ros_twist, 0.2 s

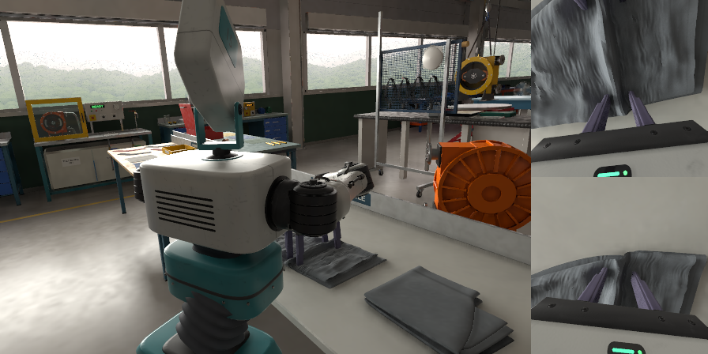R 612 -54 821, 12 -6 -99, -39 -92 1, 56. L 439 16 820, 0 0 -100, -39 -92 0, 44. Base. Camera -527 -510 1417, 81 53 -25, 54 -84 -5

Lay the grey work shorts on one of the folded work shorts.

right_twist: {linear: {x: 0.001, y: -0.002, z: 0.001}, angular: {x: 0.00, y: 0.00, z: 0.00}}
right_gripper: {position: 0.054}
left_twist: {linear: {x: 0.000, y: 0.000, z: 0.000}, angular: {x: 0.00, y: 0.00, z: 0.00}}
left_gripper: {position: 0.056}
cmd_vel: {linear: {x: 0.000, y: 0.000}, angular: {z: 0.00}}
